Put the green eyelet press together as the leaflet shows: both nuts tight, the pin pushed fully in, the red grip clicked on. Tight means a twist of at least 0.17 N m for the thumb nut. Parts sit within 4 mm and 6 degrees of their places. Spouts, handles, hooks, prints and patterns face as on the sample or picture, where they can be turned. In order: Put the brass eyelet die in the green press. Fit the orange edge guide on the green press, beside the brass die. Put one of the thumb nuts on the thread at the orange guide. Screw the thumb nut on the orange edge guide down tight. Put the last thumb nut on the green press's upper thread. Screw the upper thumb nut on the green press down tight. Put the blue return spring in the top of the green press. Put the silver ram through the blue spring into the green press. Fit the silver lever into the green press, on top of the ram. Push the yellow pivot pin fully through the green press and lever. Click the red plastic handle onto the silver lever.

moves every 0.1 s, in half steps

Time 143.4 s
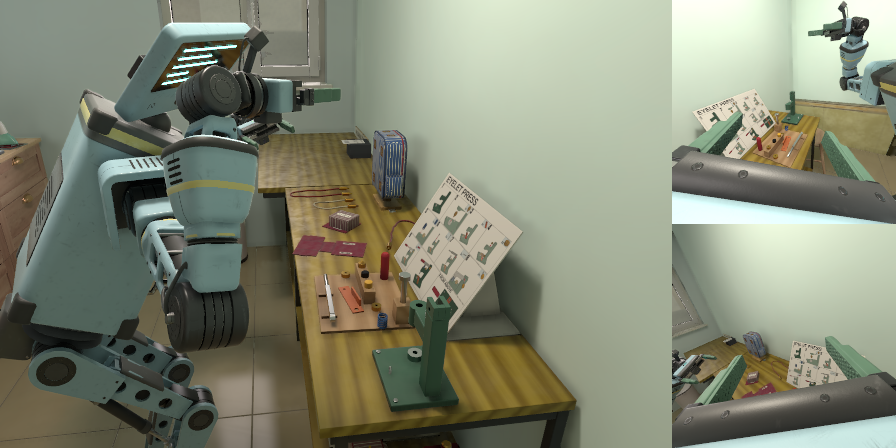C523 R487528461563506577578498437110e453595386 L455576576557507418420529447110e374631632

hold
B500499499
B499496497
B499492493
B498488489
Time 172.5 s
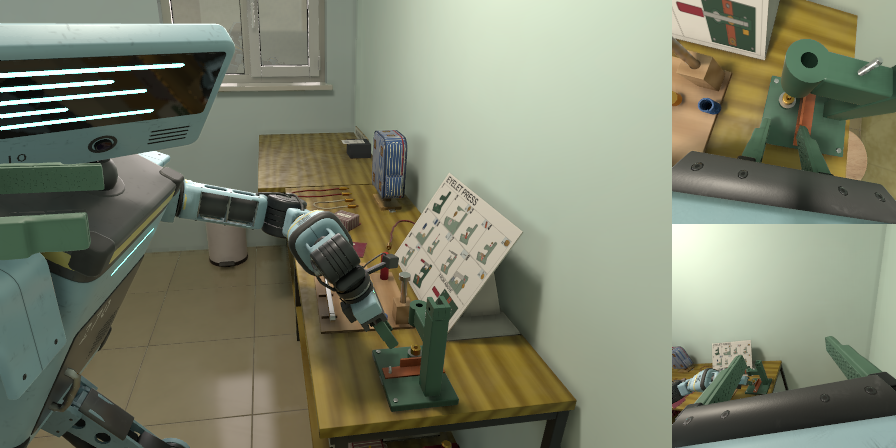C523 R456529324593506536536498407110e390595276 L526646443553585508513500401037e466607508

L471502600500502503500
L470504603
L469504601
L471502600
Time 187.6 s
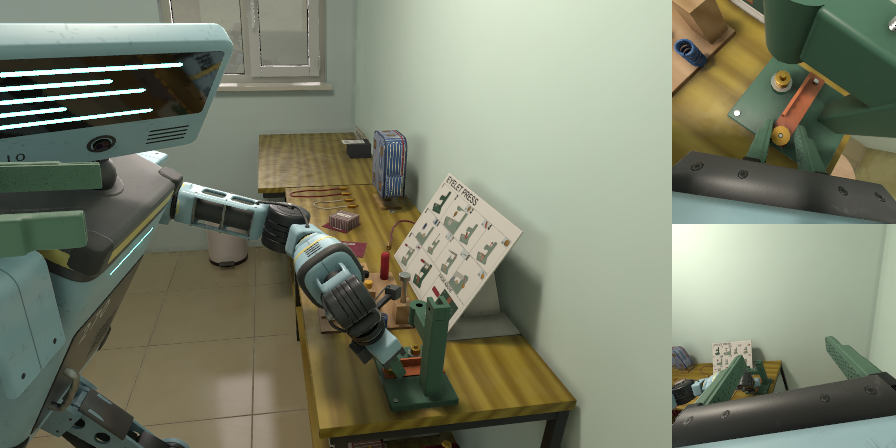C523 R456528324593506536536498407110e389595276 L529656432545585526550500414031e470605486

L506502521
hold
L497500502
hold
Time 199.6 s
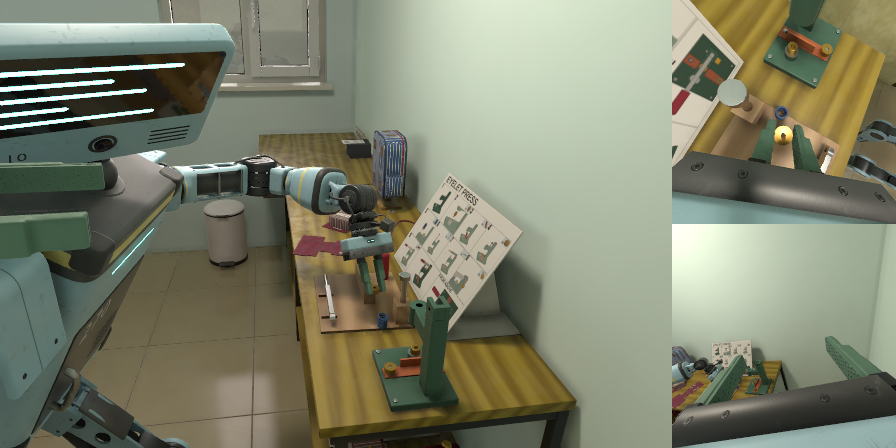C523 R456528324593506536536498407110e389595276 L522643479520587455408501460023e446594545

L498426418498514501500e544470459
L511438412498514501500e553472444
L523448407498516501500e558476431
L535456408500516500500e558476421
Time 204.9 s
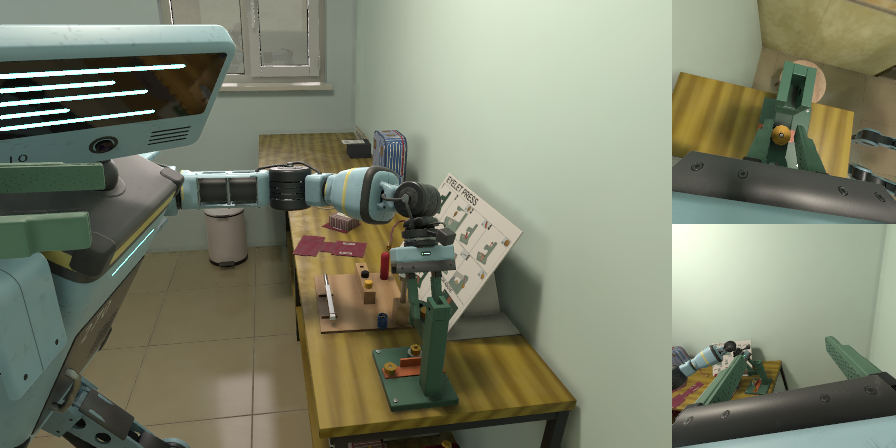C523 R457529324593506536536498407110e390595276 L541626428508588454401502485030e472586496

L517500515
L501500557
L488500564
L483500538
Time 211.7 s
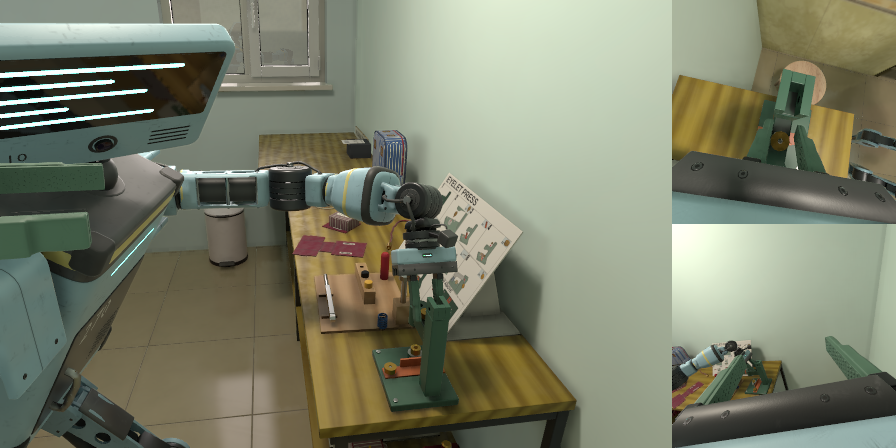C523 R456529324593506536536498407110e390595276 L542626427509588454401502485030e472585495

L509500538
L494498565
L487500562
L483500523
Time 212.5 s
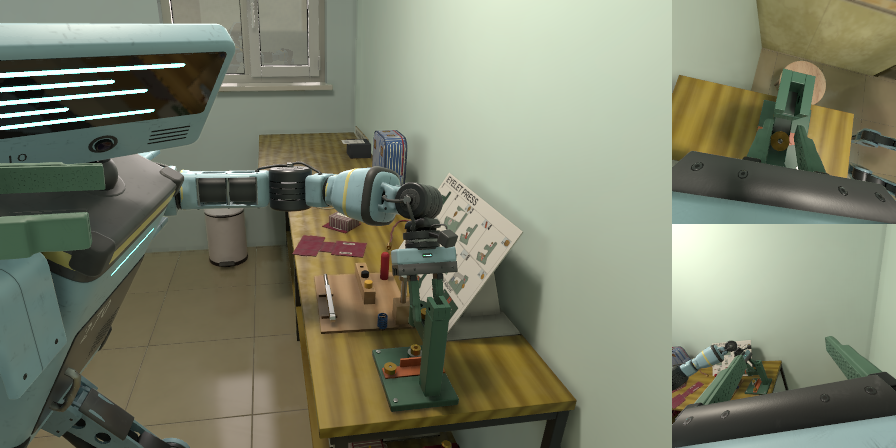C523 R457529324593506536536498407110e390595276 L542626427508588454401502485030e472586495

L509500538
L494498565
L487500562
L481500522
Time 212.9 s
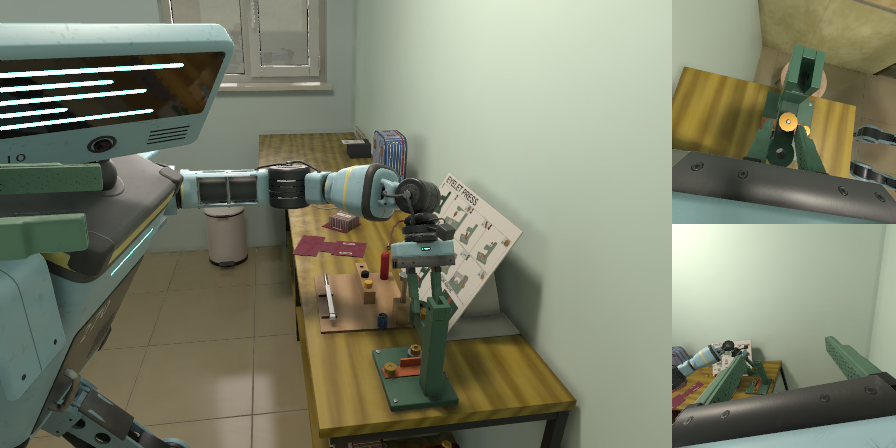C523 R456528324593506536536498407110e389595276 L541626436508588453401501485030e471586502

L490500467
L507500437
L518500448
L522502489
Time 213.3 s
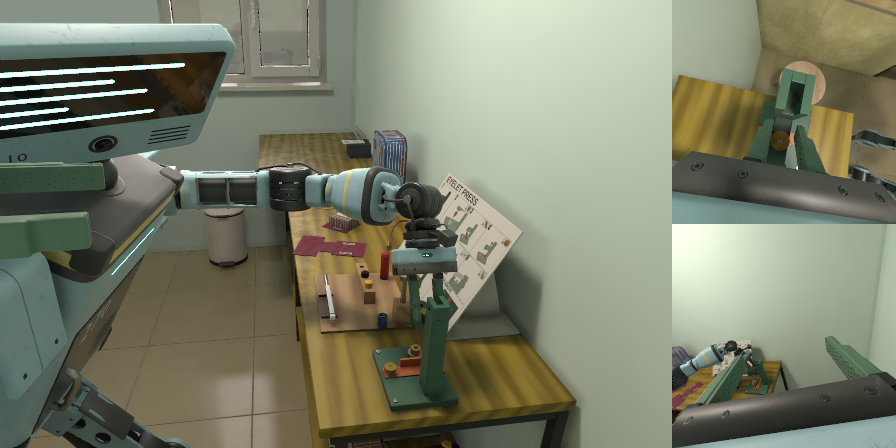C523 R457528324593506536536498407110e390595276 L541626428508588454401502485030e472586495

L509500538
L494498562499498498500
L497502540502484499500
L502500486502472499500
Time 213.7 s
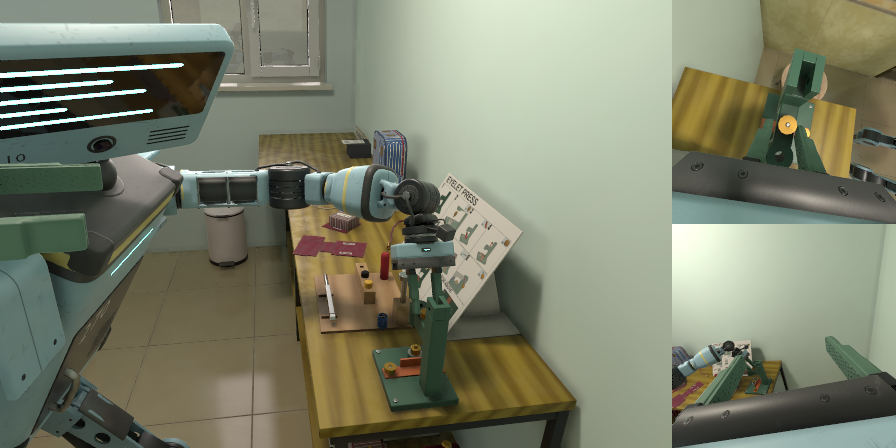C523 R456528324593506536536498407110e389595276 L542626434510588454402502481031e471586501

L504500472502466499500
L504500482500466500500
L502500499500478500500
hold
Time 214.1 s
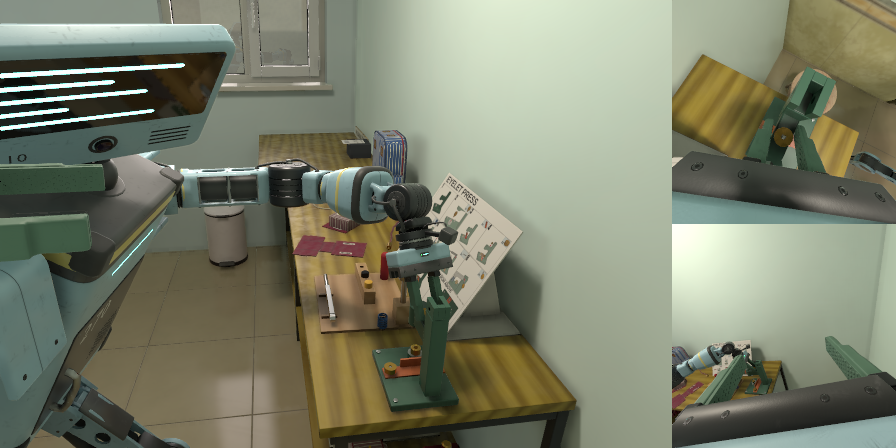C523 R457529324593506536536498407110e390595276 L542626430521588457408502460030e471585503

hold
hold
L500500500500500500470
hold
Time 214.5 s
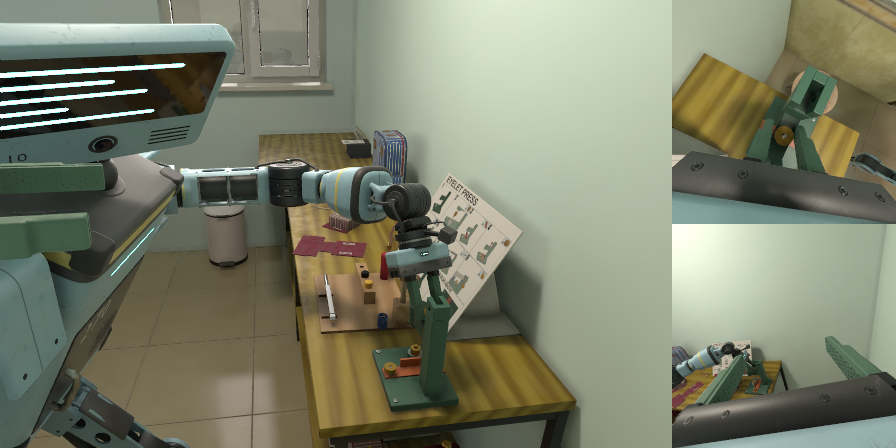C523 R456529324593506536536498407110e390595276 L542626430521588457408502460024e471585503

L501500502500500500500
hold
L501500502500502500500
L501500502500508500500
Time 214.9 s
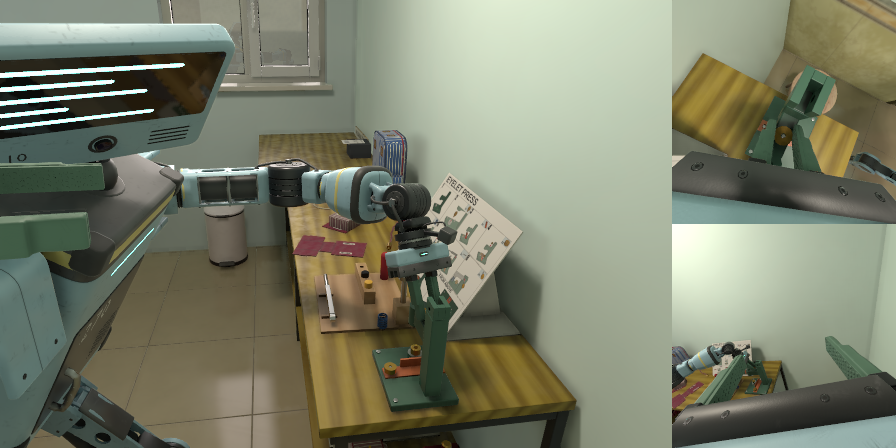C523 R456528324593506536536498407110e390595276 L542626430520588457408502461023e471585503

L501500502500514500500
L501500502500522500500
L500500500500530500500
L498500501500532500500
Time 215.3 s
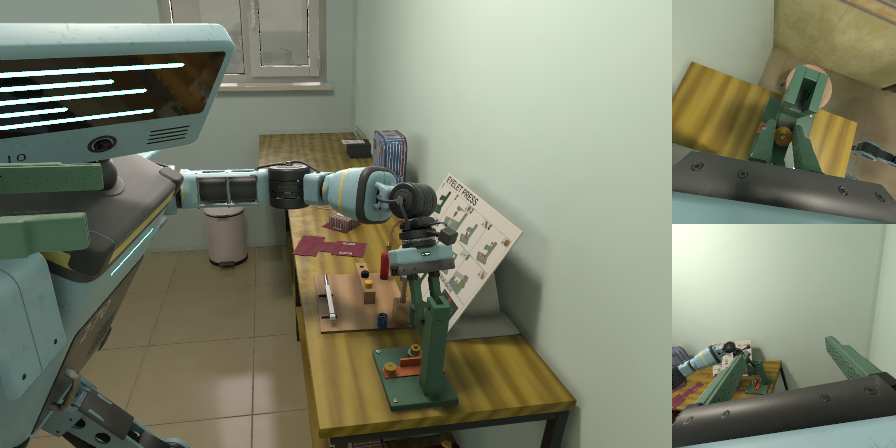C523 R456528324593506536536498407110e389595276 L542626430513588455403502474024e471586500

L500500503500526500500
hold
hold
hold
L501500504499506498510
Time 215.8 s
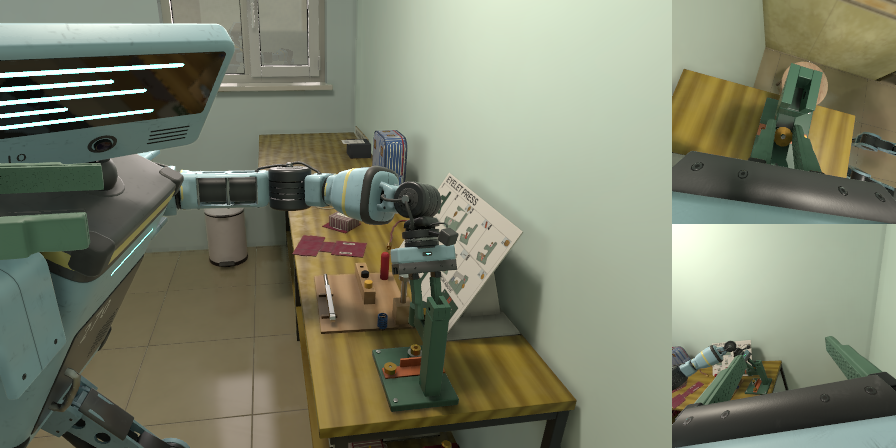C523 R456528324593506536536498407110e390595276 L542626430510588454402501481023e472586498

L501500504499506498508
L501500502500506500500
hold
hold
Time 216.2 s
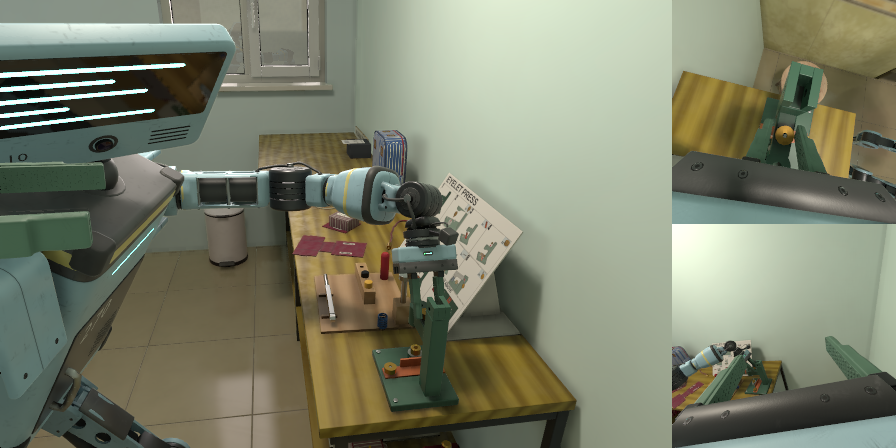C523 R457528324593506536536498407110e390595276 L542626430509588453401502483031e472586497

hold
hold
L500482503500500500508
L498464507500498500500
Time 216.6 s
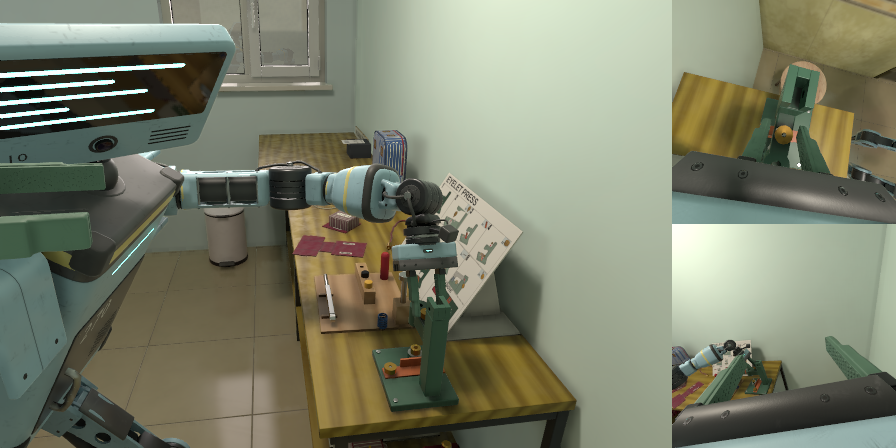C523 R457529324593506536536498407110e390595276 L542624431509588453401502483039e472586497

L493458518500490500500
L486466528500482500500
L482486536499474498500e484492568
L479506541497468500500e477496578
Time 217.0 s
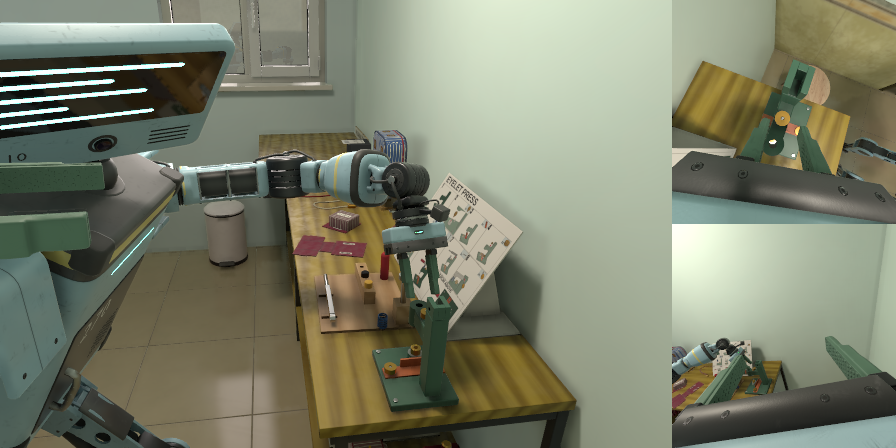C523 R456528324593506536536498407110e390595276 L539618437517587455405502468039e470582507

L477520543496466501500e474506575
L477524543497464500500
L476528544497464500500
L477530545497466500500
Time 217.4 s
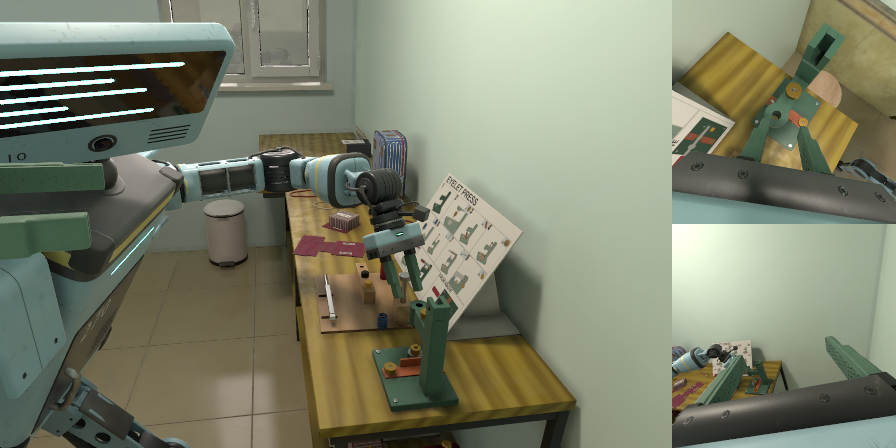C523 R456529324593506536536498407110e389595276 L534624447530586458417502444039e464584523

L477532545497466500500
L478534544499464498500
L477538545498464497500
L477538545498466497500
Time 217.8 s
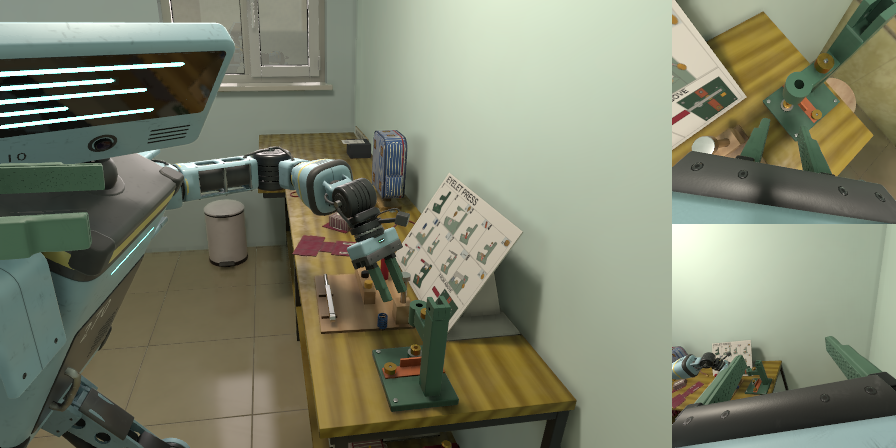C523 R456529324593506536536498407110e389595276 L529630455541584465432502427039e457586534

L477540545497466500500
L477542545497464500500
L477546545499464498500
L477548545499466496500
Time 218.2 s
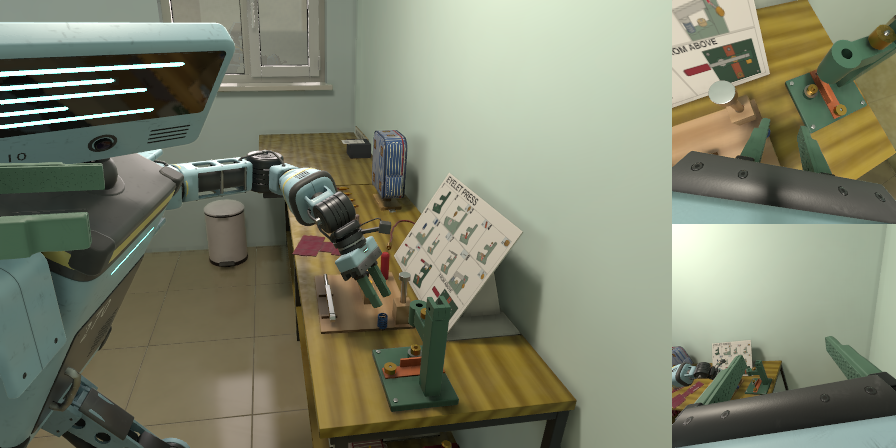C523 R456529324593506536536498407110e389595276 L524639465550583475453501412039e451590541

L479546541498468497500
L481540537499472498500
L486530528499478498500
L492522519500486500500
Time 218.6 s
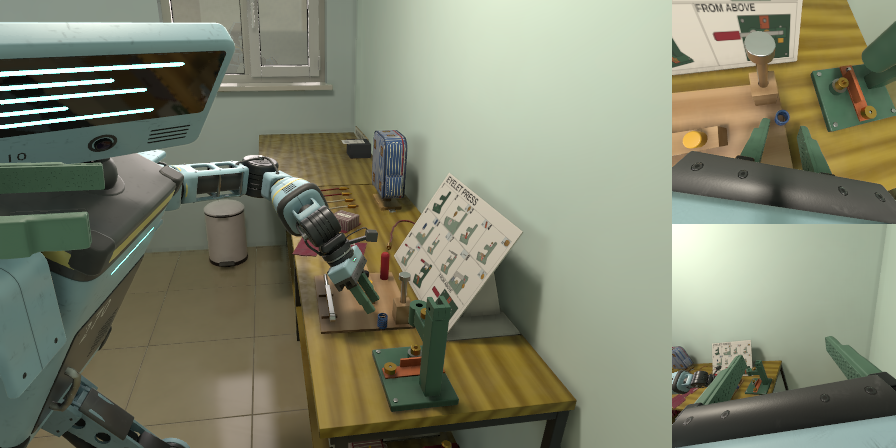C523 R456528324593506536536498407110e389595276 L520648473556581485474500403039e446595545

L494512509500494500500
hold
hold
hold
L514510495
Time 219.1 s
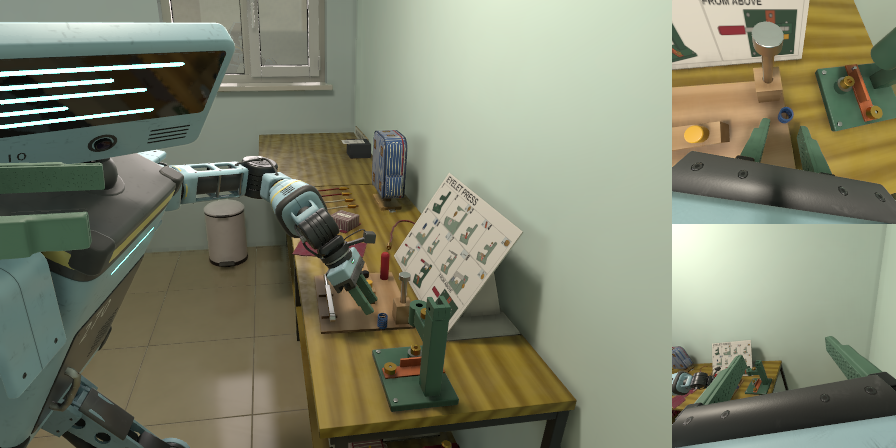C523 R456528324593506536536498407110e389595276 L519649474557581486475500403039e445595546

L526522491502500499500e518502484
L526530491
L525528493
L522528496
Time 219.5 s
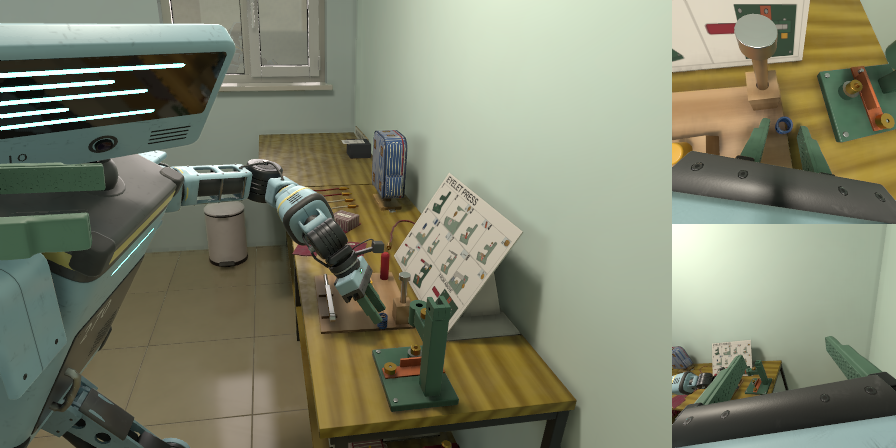C523 R457529324593506536536498407110e390595276 L525655472557581486475501403039e449597542

L516524495
L509514498
hold
L500500500
hold
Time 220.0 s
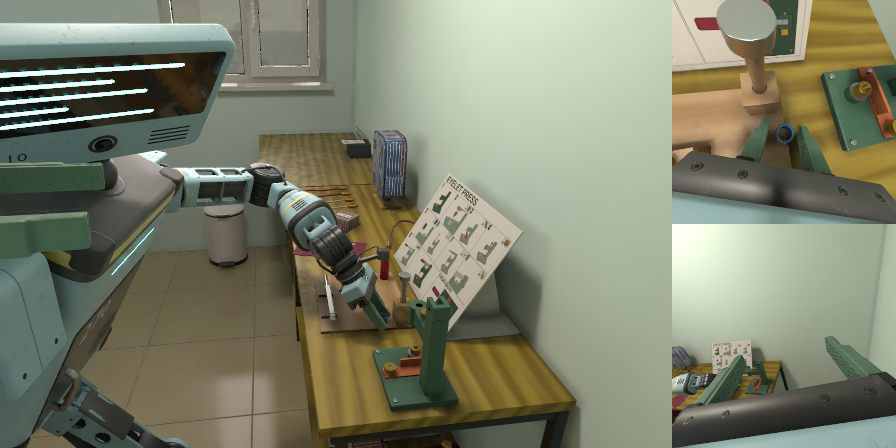C523 R456528324593506536536498407110e390595276 L527658472557581486475501403039e450599540

L500500500500500500497
hold
L500500500500500500497
hold
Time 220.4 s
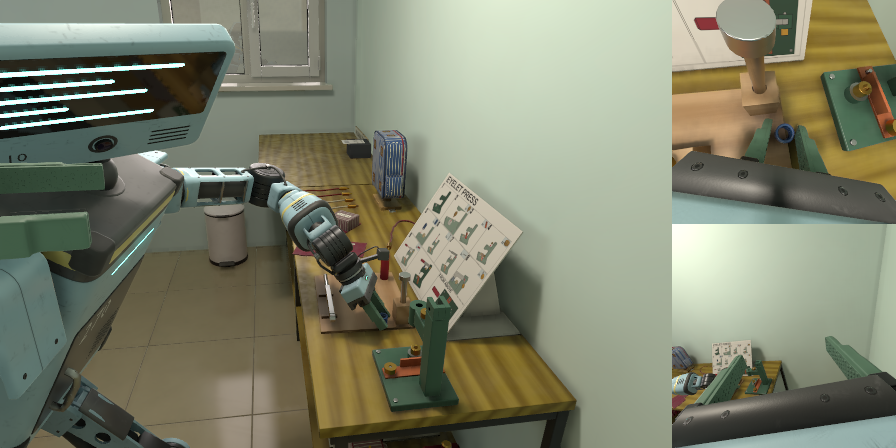C523 R456528324593506536536498407110e390595276 L527658472557581486475501403033e450599540

L500500500500500500497
hold
L500500500500500500497
hold
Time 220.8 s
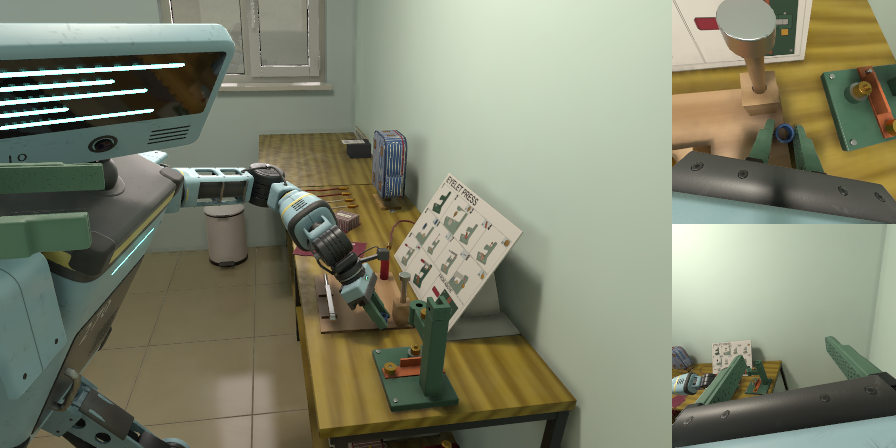C523 R456529324593506536536498407110e390595276 L527658472557581486475501403027e450599540

L500500500500500500497
hold
L500500500500500500497
hold
L500500500500500500497
hold
L500496500500500500497
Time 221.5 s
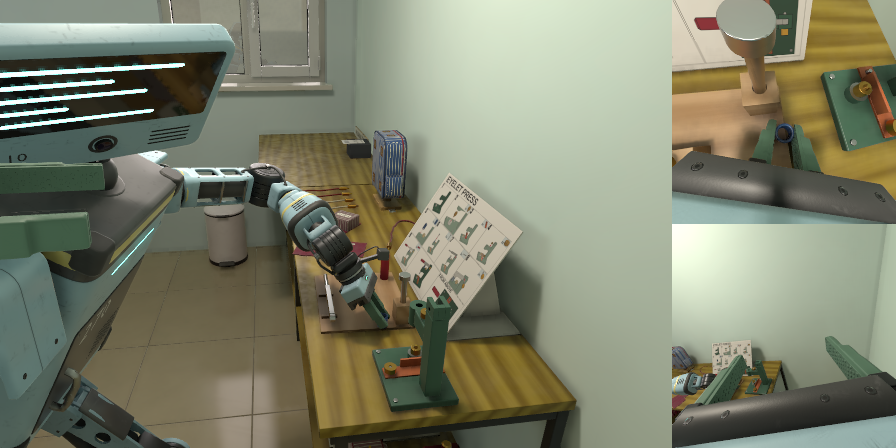C523 R456529324593506536536498407110e390595276 L527658472557581486475501403023e450599540

L490484503500500500497
L478468504500500500497
L470448503500502500500
L473434498500506500500
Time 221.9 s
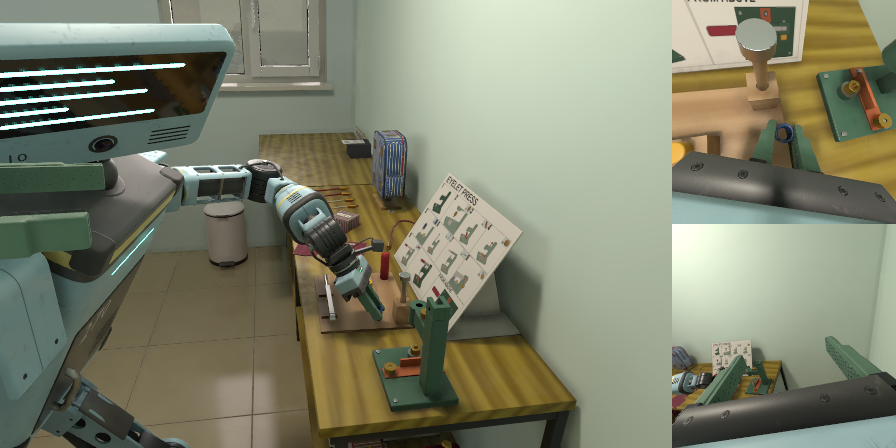C523 R456528324593506536536498407110e390595276 L523651472557581486475501403023e448596543

L496424478500516500500e504462502
L520418457498526501500e522456483
L532414446498532501500
L535414443498534501500
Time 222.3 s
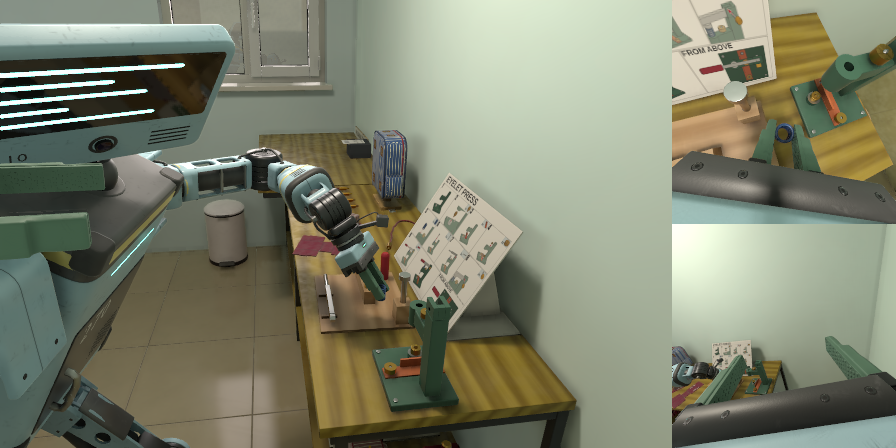C523 R457529324593506536536498407110e390595276 L525634465553581476459501409023e451588541

L535418441500534500500
L535430441500534500500
L535456443500534500500
L532482450498530501500
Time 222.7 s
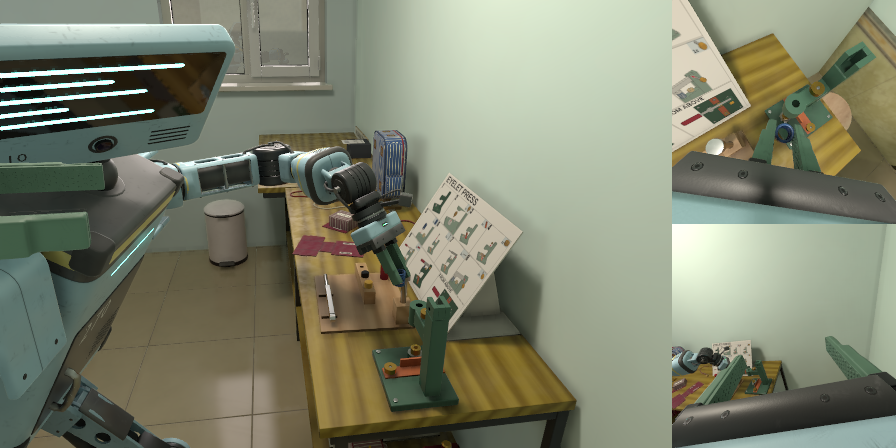C523 R456528324593506536536498407110e390595276 L533619452545582464437501422023e459583531

L524500462498522501500
L516506475499516498500
L506506488
hold
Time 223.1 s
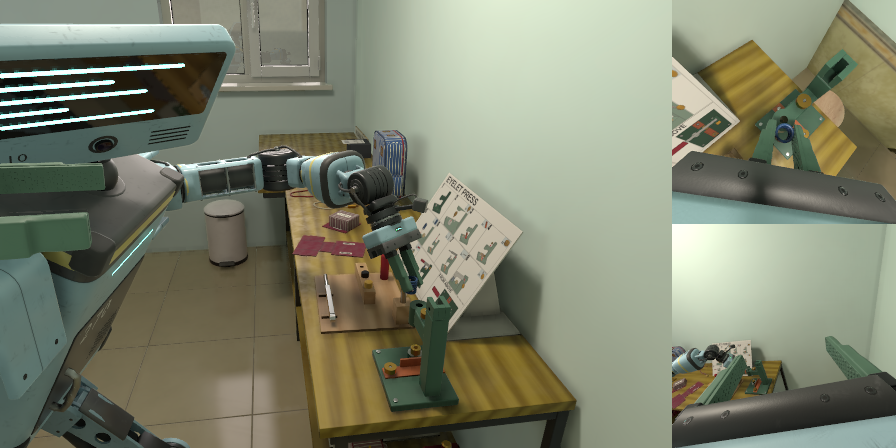C523 R457529324593506536536498407110e390595276 L537620446540582458428500431023e462584526

L500500500
hold
L502502499
L508502491502502499500
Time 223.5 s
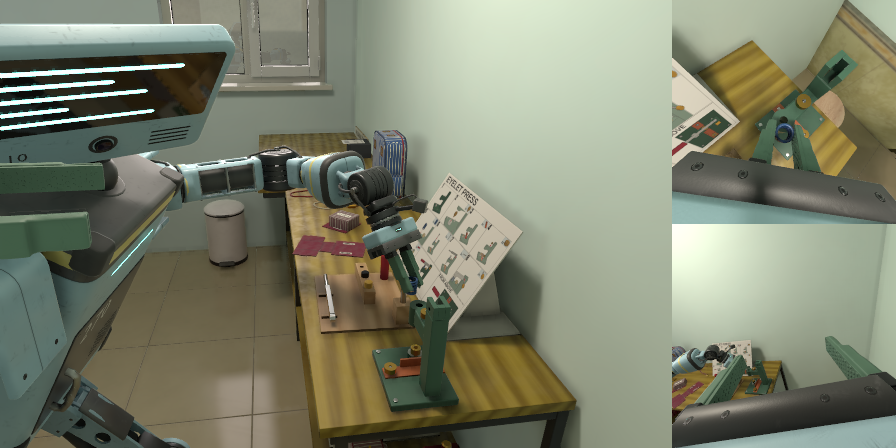C523 R456528324593506536536498407110e390595276 L537620446540581458428500431023e462584526

L515504483
L518506481
L517510482502500499500
L512512489e508496484
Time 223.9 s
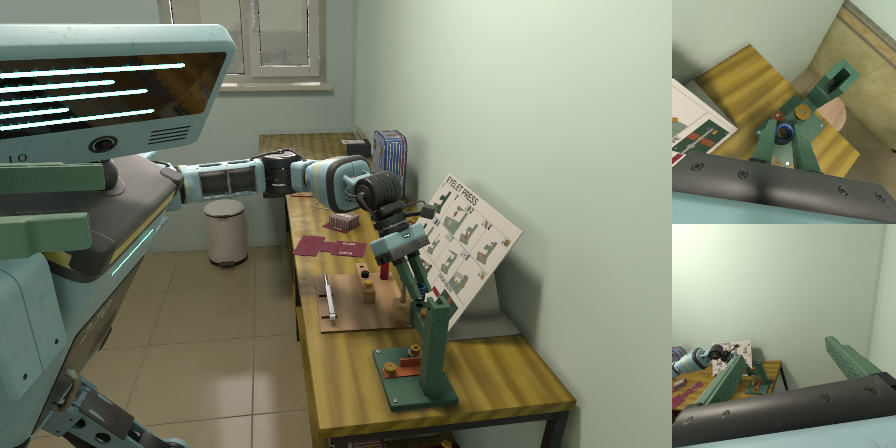C523 R456529324593506536536498407110e390595276 L541622442541582459427502431023e465584521

L505514496
L500512500
L498516501
hold
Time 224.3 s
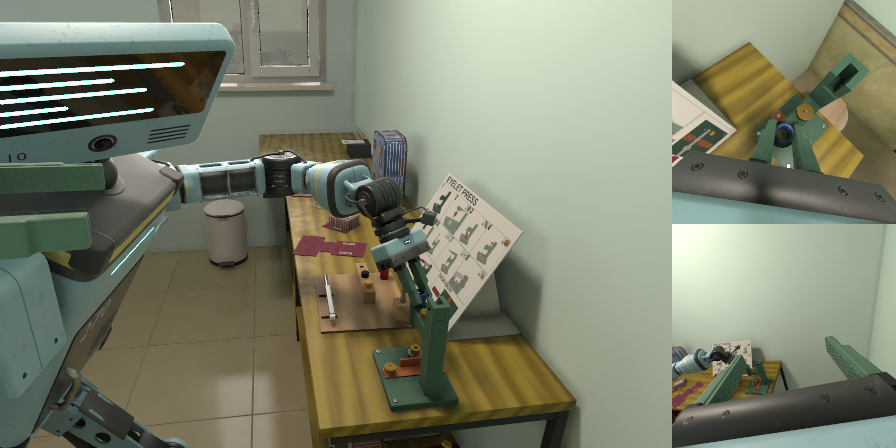C523 R456529324593506536536498407110e389595276 L541625442541582459427502431023e465585520

hold
hold
L500502500500500500513
hold
hold
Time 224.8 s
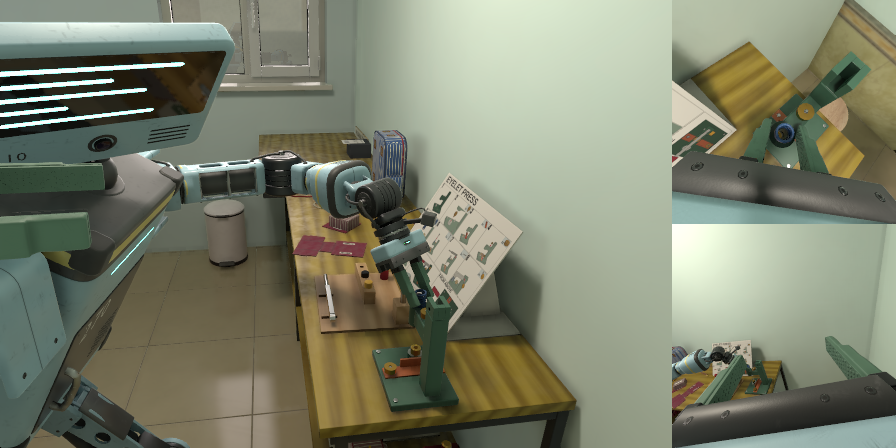C523 R456529324593506536536498407110e389595276 L541625442541582459427502431036e465585520

hold
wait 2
L493484508500500500507
L485470517
L476458531499498498500
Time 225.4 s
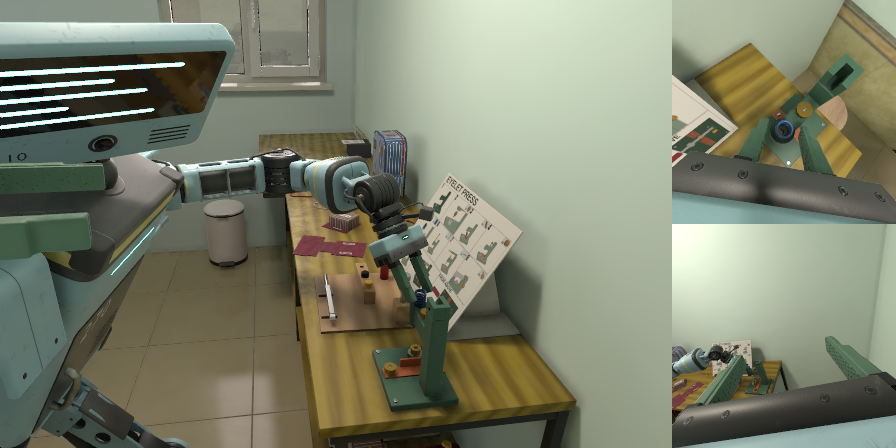C523 R457529324593506536536498407110e389595276 L539622443541582459427502431043e464584522

L472458546498492497500
L476482568495482494500
L483514586491474492500
L485530597490470490500
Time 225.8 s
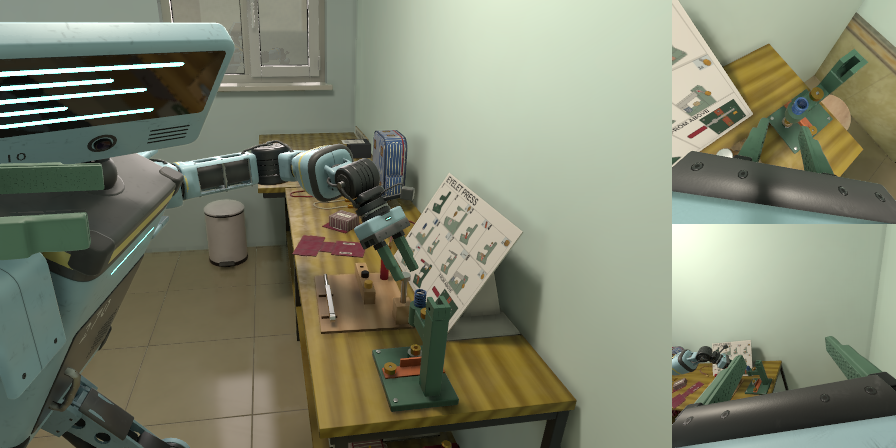C523 R456529324593506536536498407110e389595276 L534618457550578461436502423043e455583536

L487532595490470490500
L488528587492472489500
L490524576494476489500e445510550
L492518556495482494500
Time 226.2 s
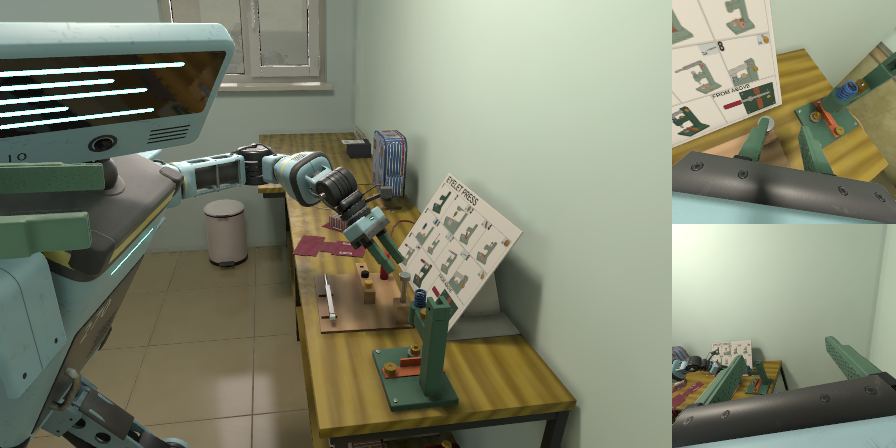C523 R456529324593506536536498407110e390595276 L532623475562571467452501412043e442588549

L493512538496488495500
L497506520
hold
hold
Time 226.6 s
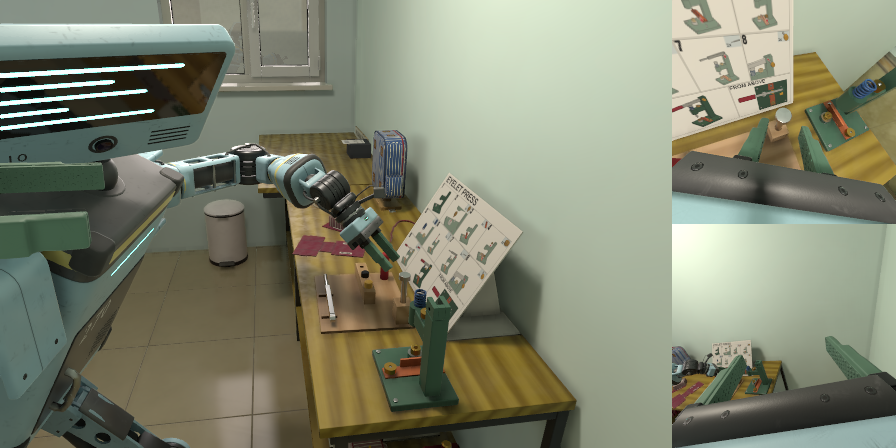C523 R456528324593506536536498407110e390595276 L531626482566569470458500409043e438589552

hold
L514512495
L526524491502498499500
L529530488
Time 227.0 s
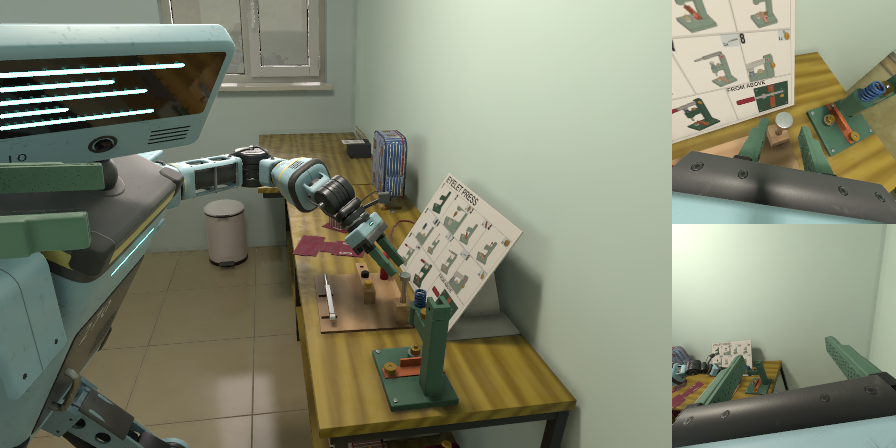C523 R456528324593506536536498407110e390595276 L534629480567568471459501409043e441590551

L526528488
L526526491
L521522491
L511514494
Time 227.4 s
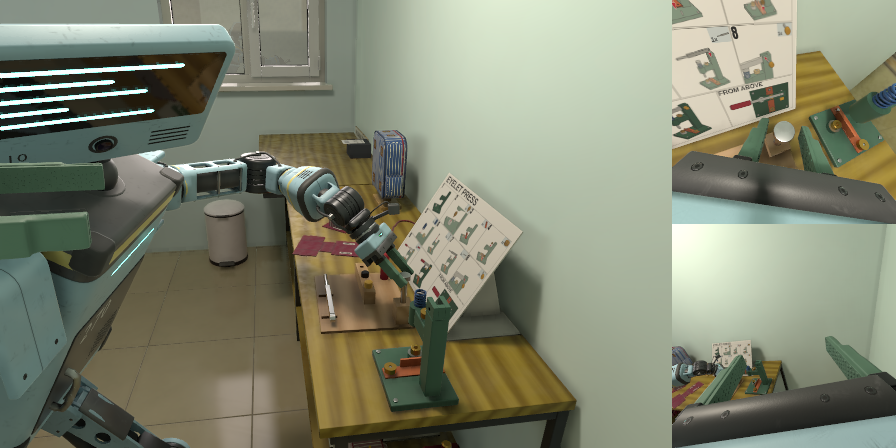C523 R457529324593506536536498407110e390595276 L539634478567569471459501409043e445593547

hold
hold
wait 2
L503500500500500500460
L500500500500500500460
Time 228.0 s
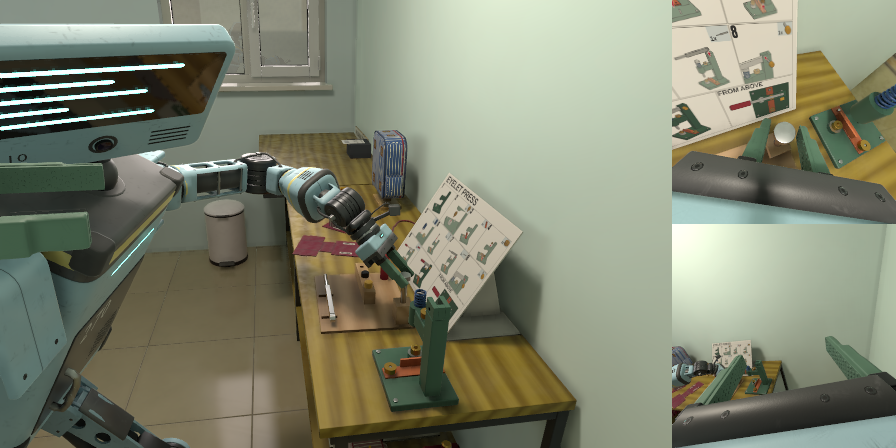C523 R456528324593506536536498407110e390595276 L539635478567568471459501409030e445593546

L500500500500500500463
hold
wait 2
L500490500
L500474500
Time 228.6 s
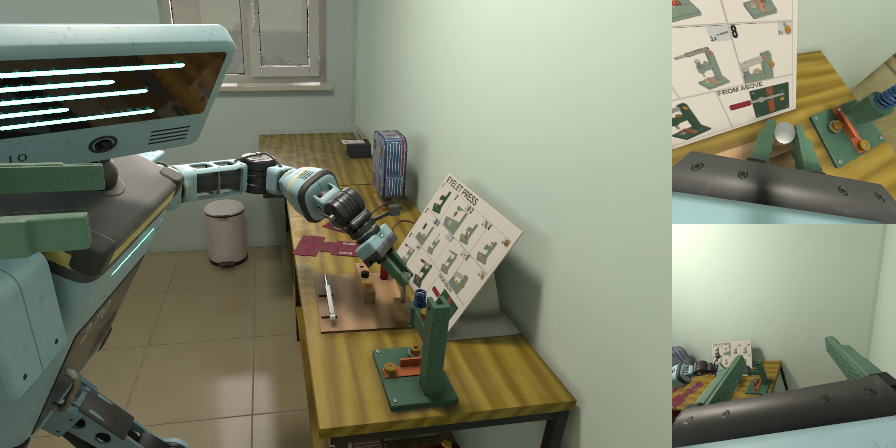C523 R457529324593506536536498407110e390595276 L539634478567569471459501409025e445593546

L500456500
L499448498
L499446498e500470503
L499446498500502500500
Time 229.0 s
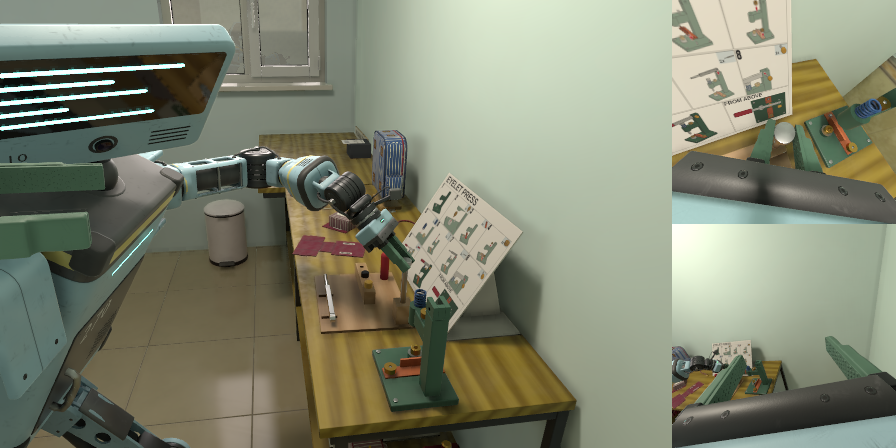C523 R457529324593506536536498407110e390595276 L539624478567568471459501409025e445588547

L499446488500504500500
L498446474500510500500
L493444455500516500500
L492438436497522500500
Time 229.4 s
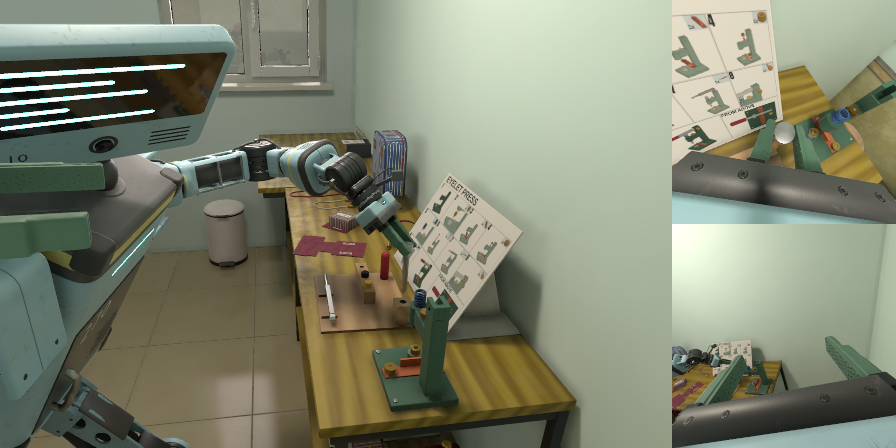C523 R456528324593506536536498407110e390595276 L539614474565569468454501411025e448583545

L491434426497526500500
L491432422500530500500
L489434426500528500500
L489440433498524501500e528468461
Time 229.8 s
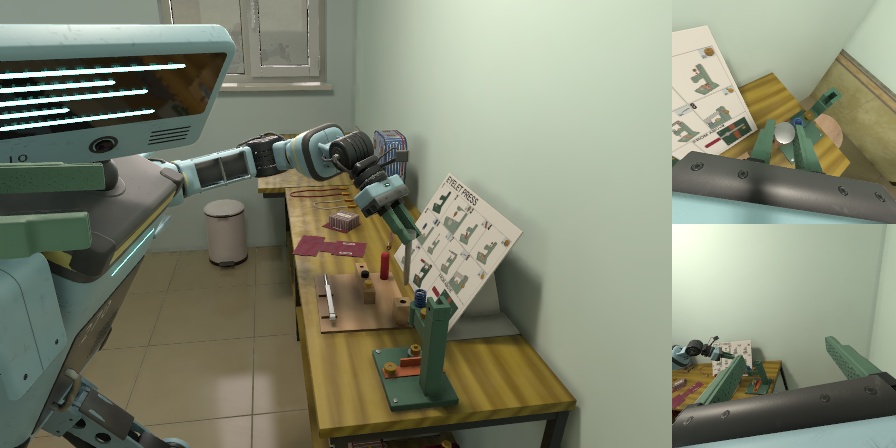C523 R457529324593506536536498407110e390595276 L536598456556569454436501423025e454578537

L493454448498520501500
L495466464499514498500
L497484480499508498500
L498490491
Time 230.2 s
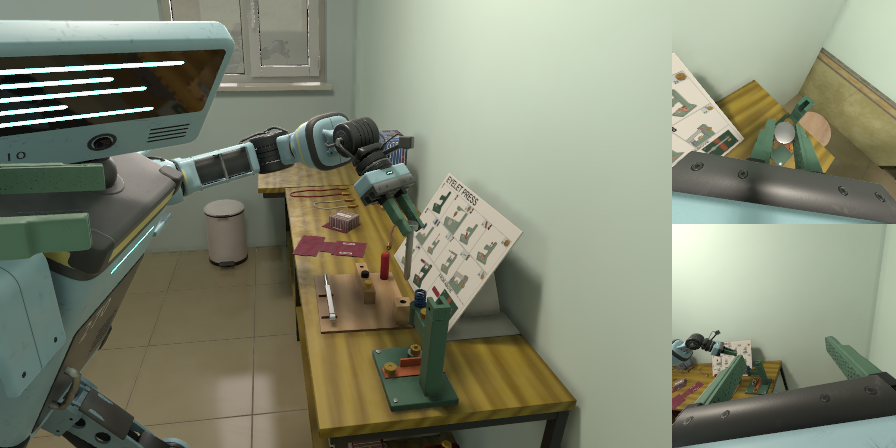C523 R457529324593506536536498407110e389595276 L535590448551569448428500431025e458575532

hold
hold
hold
L511502492
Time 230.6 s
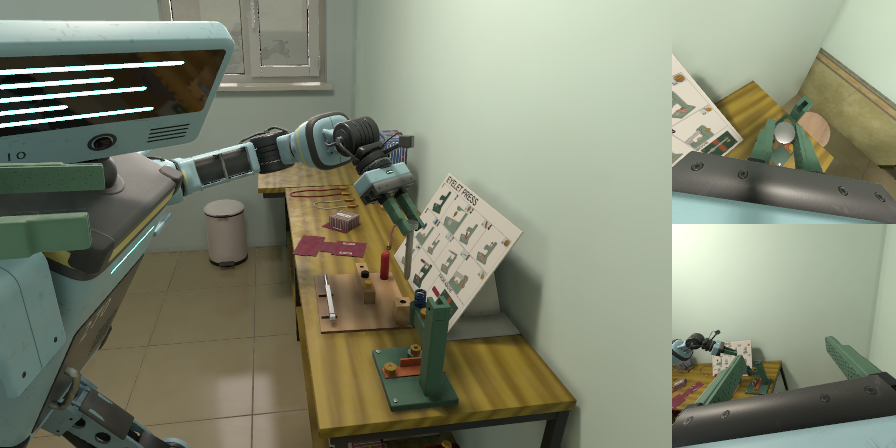C523 R456528324593506536536498407110e389595276 L535590447550568447428500431025e458575532

L523504480
L528504474
L526506478
L516512485
